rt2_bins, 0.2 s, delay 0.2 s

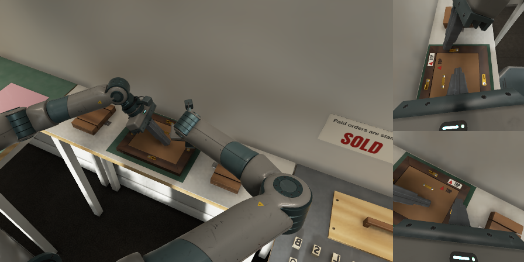R 708 -128 39, 47 17 -87, 35 -94 0, 0. L 664 -37 34, 11 -56 -82, -98 -18 -1, 0. Base. Camera 89 -417 897, 59 27 -76, 43 -90 2

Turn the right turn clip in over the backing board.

0 121 131 128 128 128 128 255 128 128 128 128 128 128 253 128 128 128
